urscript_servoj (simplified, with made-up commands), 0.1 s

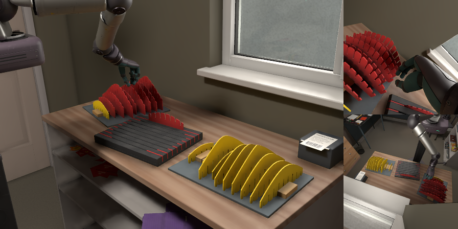R joints 27 91 56 96 30 -51 -79, 603 139 172, 12 1 -99, 99 7 12, 9, tips 15 35 124, 24 59 125, 6 58 125, -10 40 66, -21 39 59. Torso joints 931. Base. Camera -291 -1166 632, 61 70 -37, 74 -67 -4
servoj([0.4748, 1.5853, 0.9691, 1.6807, 0.5166, -0.8897, -1.3712])
rq_move(232)
set_thumb([0.015, 0.035, 0.124])
set_index([0.024, 0.059, 0.125])
set_middle([0.006, 0.058, 0.125])
set_ring([-0.010, 0.040, 0.066])
set_little([-0.021, 0.039, 0.059])
set_torso([0.931])
set_base([0.000, 0.000, 0.0000])

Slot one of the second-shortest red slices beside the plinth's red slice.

set_thumb([0.015, 0.036, 0.124])
set_base([0.000, 0.056, -0.0001])
